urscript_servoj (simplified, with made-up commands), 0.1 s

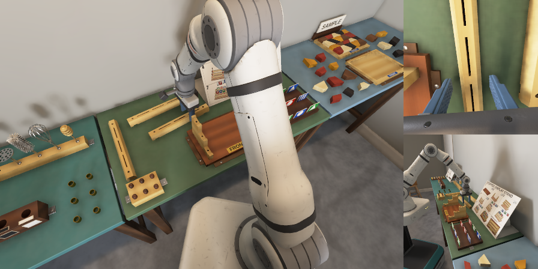R joints -35 38 102 0 40 81, 502 314 38, 0 0 -100, 72 70 0, 56. Torso joints 435. Camera -7 163 673, 54 10 -83, 18 -98 0
servoj([-0.6174, 0.6556, 1.7825, 0.0021, 0.7026, 1.4148])
rq_move(125)
set_torso([0.435])

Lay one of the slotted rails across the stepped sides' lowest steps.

servoj([-0.6174, 0.6880, 1.7861, 0.0023, 0.6651, 1.4146])
